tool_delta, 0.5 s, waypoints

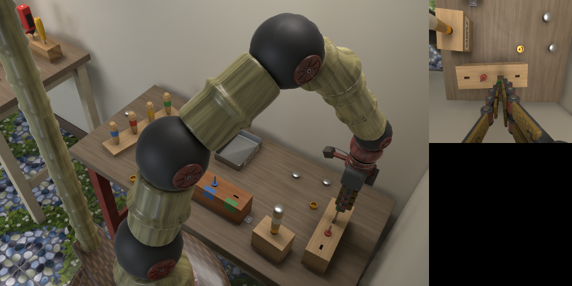R 364 904 644, 0 100 0, 53 0 85, 4. Camera 1871, 1 72 70, 100 -1 0

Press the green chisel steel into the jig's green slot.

R531493440500500474496
